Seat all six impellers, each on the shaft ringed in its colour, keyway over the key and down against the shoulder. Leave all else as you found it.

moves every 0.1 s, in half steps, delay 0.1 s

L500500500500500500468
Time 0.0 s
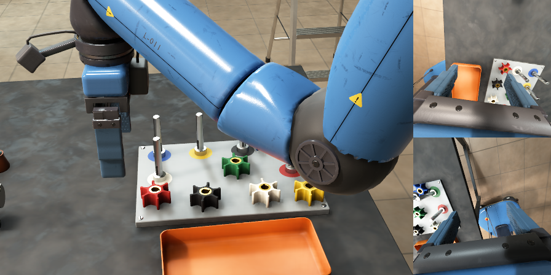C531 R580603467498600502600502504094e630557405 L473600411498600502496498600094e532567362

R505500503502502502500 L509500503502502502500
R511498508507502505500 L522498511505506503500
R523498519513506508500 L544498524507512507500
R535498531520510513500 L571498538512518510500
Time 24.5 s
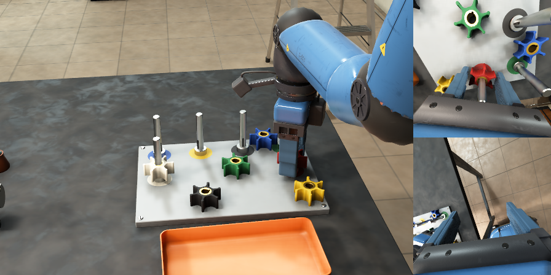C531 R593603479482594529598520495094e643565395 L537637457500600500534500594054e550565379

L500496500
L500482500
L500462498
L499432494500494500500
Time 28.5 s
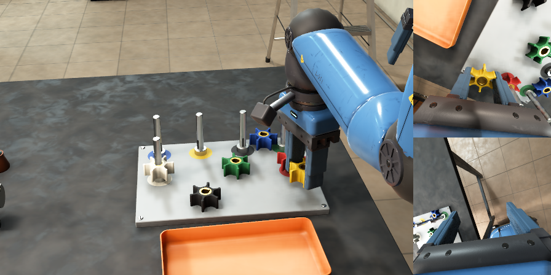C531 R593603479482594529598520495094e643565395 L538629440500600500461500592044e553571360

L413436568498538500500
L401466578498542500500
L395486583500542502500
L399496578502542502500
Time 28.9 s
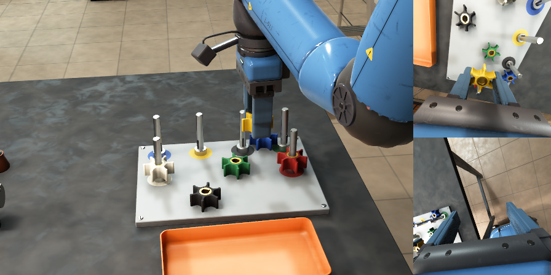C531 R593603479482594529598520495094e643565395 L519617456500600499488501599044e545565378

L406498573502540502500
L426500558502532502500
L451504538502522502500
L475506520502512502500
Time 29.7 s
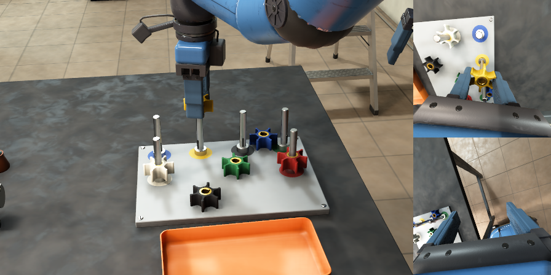C531 R593603479482594529598520495094e643565395 L498617472500600500518500598044e531547400

R500498500
Re498506502 Le502510498
Re498514502 Le502520498
Re497522505 Le502528498
R500496500e495526507 L500496500e502532498
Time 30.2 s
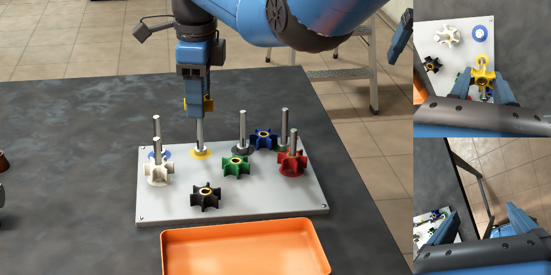C531 R593603479482594529598520495094e643567396 L498618472500600500518500598044e531549399

Re495530509 Le502536498
Re493532509 Le500538500
Re494532511 Le500538500
Re494532511 Le500536502
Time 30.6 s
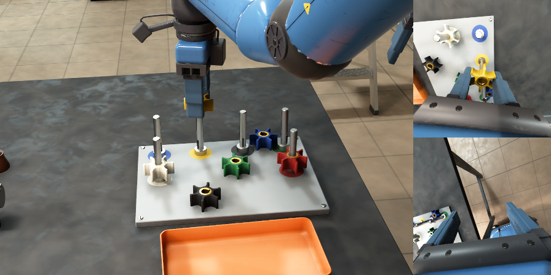C531 R593603479482594529598520495094e642573397 L498617472500600500518500598044e531557399

R500500500e494530511 L500500500e500534502
R500500500e493526509 Le498530502
R500500500e495522509 Le498524502
Re497516507 Le500518502
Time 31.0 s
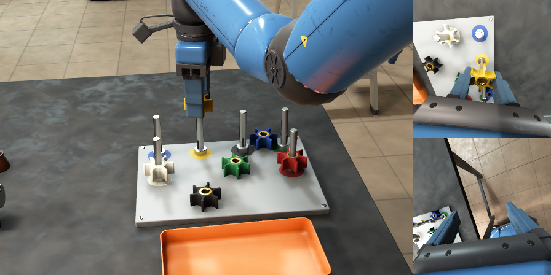C531 R593603479482594529598520495094e641580400 L498618472500600500518500598044e531565399

hold
hold
hold
hold
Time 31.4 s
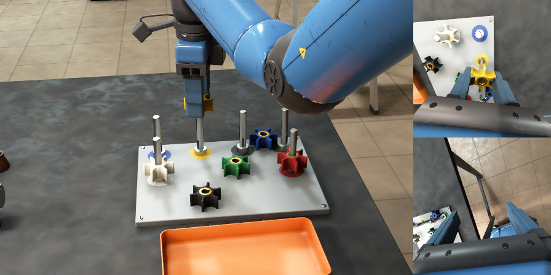C531 R592602479482594529598520495094e640582401 L498617472500600500518500598044e531567399

L502502500
hold
L502504498498500500500
L500508498
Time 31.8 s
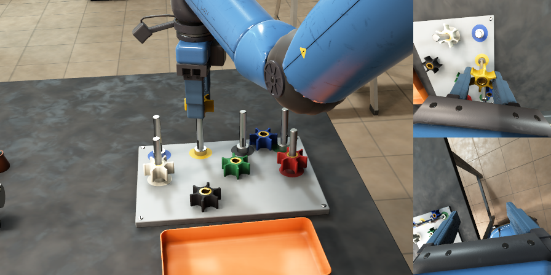C531 R592603479482594529598520495094e640582400 L498618472500600500518500598044e531567399

L500510500
L500510500
L500510498
L502512498
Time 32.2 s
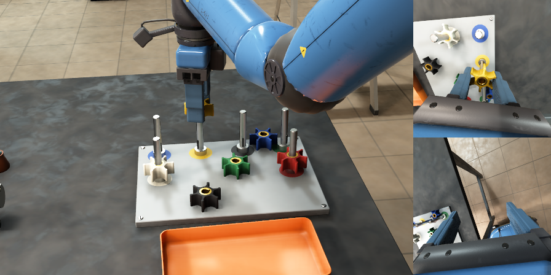C531 R592603479482594529598520495094e640582400 L498620472500600499518501598044e531567400

L502510500
L502510500
L502510500
L500510498
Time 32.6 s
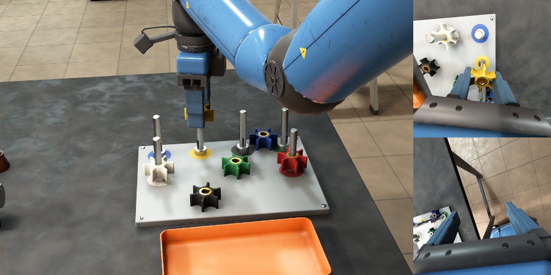C531 R592603479482594529598520495094e640582400 L498623472500600499518501598044e531567399

L500510498
L502510500
L502510500
R500500498 L502508500
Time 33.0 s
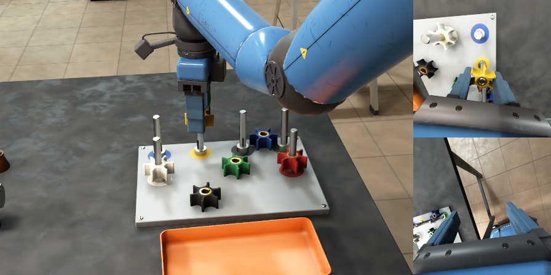C531 R593603479482594529598520495094e640582400 L498625472500600499518501598044e531567399

L502508500
L502510500
L500510498
L500510498
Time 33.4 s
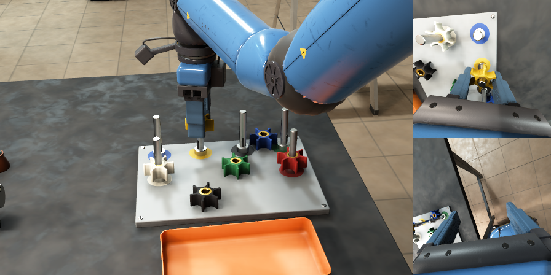C531 R592603479482594529598520495094e640582400 L498628472500600499518501598044e531567399

L502510500
L502510500
L502510500
L502510500
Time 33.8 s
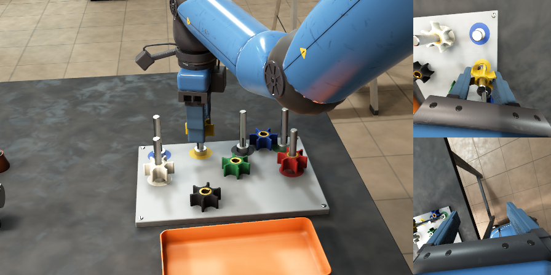C531 R592603479482594529598520495094e640582400 L498630472500600499518501598044e531567399

L502510500
L502510498
L500508498
L502510498
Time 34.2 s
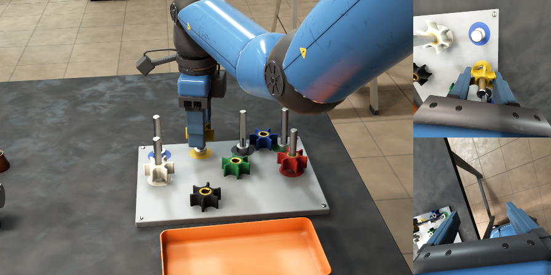C531 R592603479482594529598520495094e640582400 L498632472500600500518500598044e531567399

L502510500
L502510500
L502510500
L502510500
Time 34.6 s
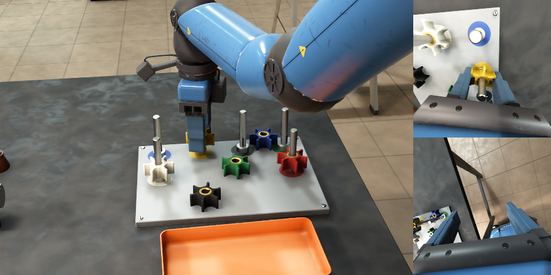C531 R592603479482594529598520495094e640582400 L498635472500600499518501598044e531567400

L502510498
L502510498
L502510498
hold
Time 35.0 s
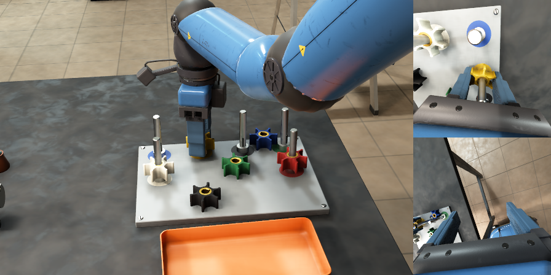C531 R592603479482594529598520495094e640582400 L498637472500600500518500598044e531567400

hold
hold
L500500500500500500500
hold
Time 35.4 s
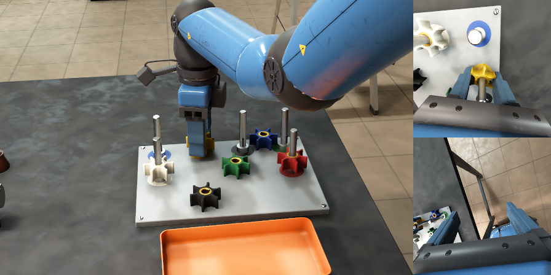C531 R593603479482594529598520495094e640582400 L498637472500600500518500598044e531567400

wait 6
L500500500500500500518
hold
hold
hold
hold
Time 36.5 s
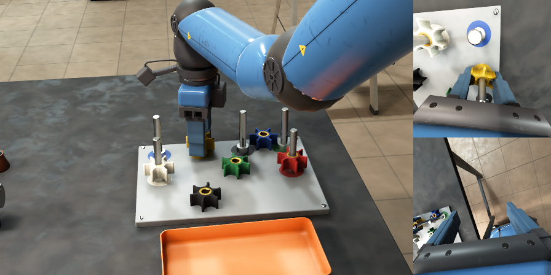C531 R593603479482594529598520495094e640582400 L498637472500600500518500598048e531567400

hold
L500498500
L502488500
L506472499
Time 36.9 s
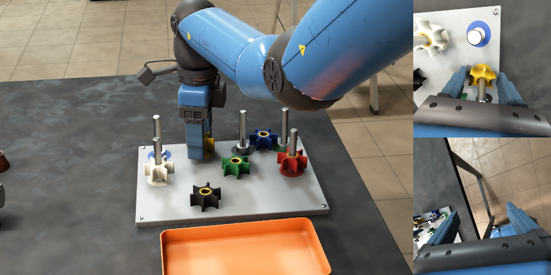C531 R592603479482594529598520495094e640582400 L498637472500600500518500598062e531567400

L521446503500496498500
L540420508500494498500
L567418514500490500500
L592436518500486500500
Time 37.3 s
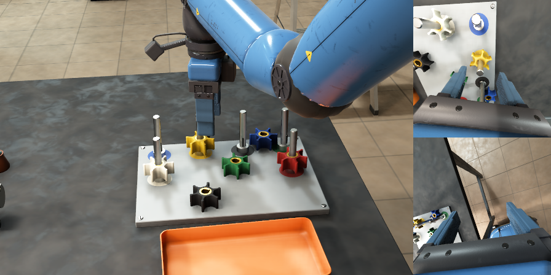C531 R592603479482594529598520495094e640582400 L504623473500600500515500599062e533568399

L594468520500486500500
L586496519500488500500
L563530515500490500500
L536560509
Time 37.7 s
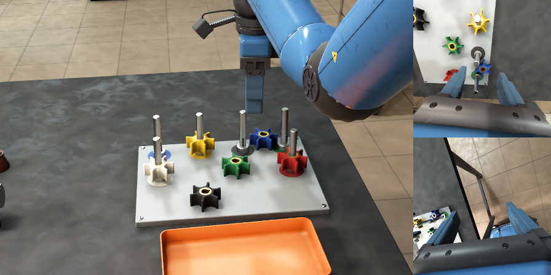C531 R593603479482594529598520495094e640582400 L524618477500600501505499600062e542570400

L516566502500498498500
L504554499
L500532500
hold
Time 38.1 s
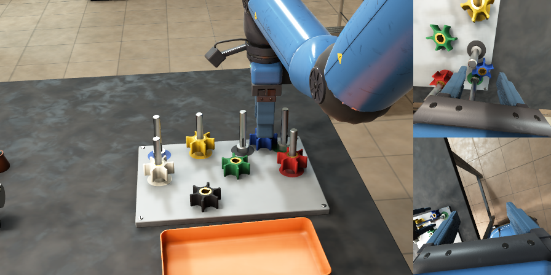C531 R592603479482594529598520495094e640582400 L527631478500600500503500600062e544571400

hold
hold
hold
L500510498
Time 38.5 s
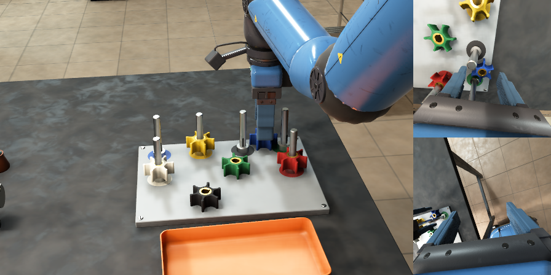C531 R593603479482594529598520495094e640582400 L527631478500600500503500600062e544571400

L500520500
L500528500
L500530500
L500524500
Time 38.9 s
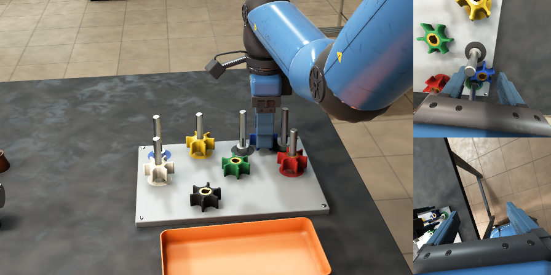C531 R592603479482594529598520495094e640582400 L527636478500600500503500600062e544570400

L500514500
L500506500
hold
hold
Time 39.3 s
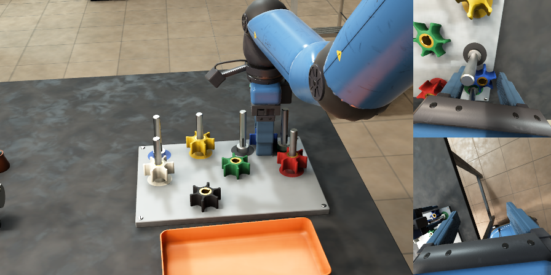C531 R592603479482594529598520495094e640582400 L527639478500600500503500600062e544570400

L500500500500500500460
L500500500500500500460
L500498500500500500460
hold
L502500498500500500460
L500500498500500500490
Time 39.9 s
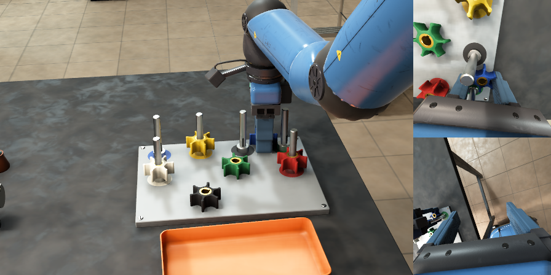C531 R592603479482594529598520495094e640582400 L527639478500600500503500600044e544570400

L500496500500500500490
L500478500500500500490
L500452500
L500424500
